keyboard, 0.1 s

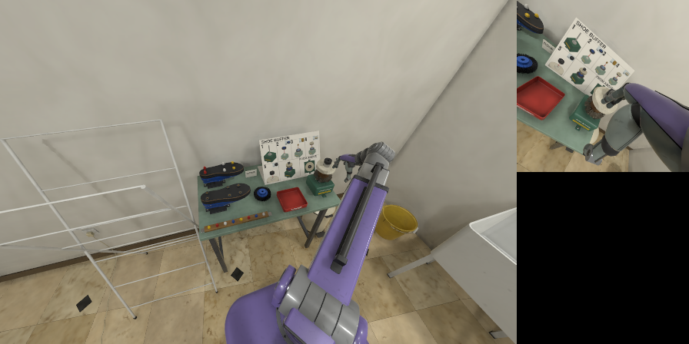R 398 588 593, 0 100 0, -22 0 97, 81, tips 15 -1 122, 23 95 122, 6 96 123, -8 32 78, -19 33 71. Base. Camera 881, 0 70 71, 100 0 0

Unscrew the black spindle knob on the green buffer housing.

> w8 e4 x9 middle 0 -1 0
